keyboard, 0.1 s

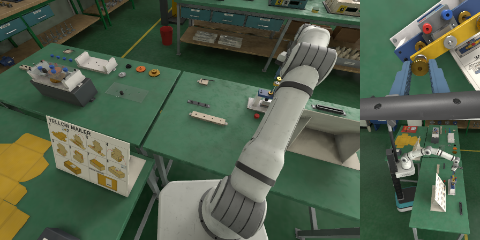R 525 538 671, 0 100 0, 66 0 -75, 26. Base. Head -2 53. Camera 764, 0 80 60, 100 0 0

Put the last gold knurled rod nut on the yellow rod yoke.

> f2 s1 x26
